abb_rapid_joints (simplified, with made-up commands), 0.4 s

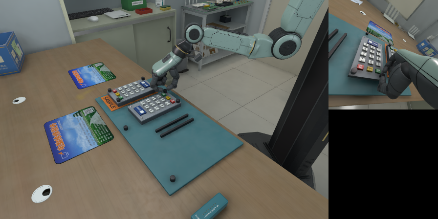R joints 10 4 99 11 -68 -19, 598 -34 39, 0 -1 -100, 99 13 0, 4, tips 22 39 129, 24 73 131, 8 52 89, -13 48 79. Torso joints 670. Base. Camera 656 705 522, -6 -78 -62, -100 9 -2
MoveAbsJ [9.8,3.8,99.0,10.9,-67.6,-18.5], v10, fine, tool0;
g_MoveTo 4.4;
Set_thumb [22.2,39.4,128.8];
Set_index [24.3,73.4,131.0];
Set_middle [8.1,52.3,89.4];
Set_ring [-13.4,48.3,79.5];
Set_torso [669.6];
Set_base [0.0,0.0,0.0];

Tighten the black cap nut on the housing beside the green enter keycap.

MoveAbsJ [15.9,9.7,91.4,29.2,-77.3,-51.9], v200, fine, tool0;
Set_thumb [22.3,39.5,128.8];
Set_index [24.3,72.9,130.9];
Set_middle [8.1,52.5,89.0];
Set_ring [-13.4,48.0,79.2];
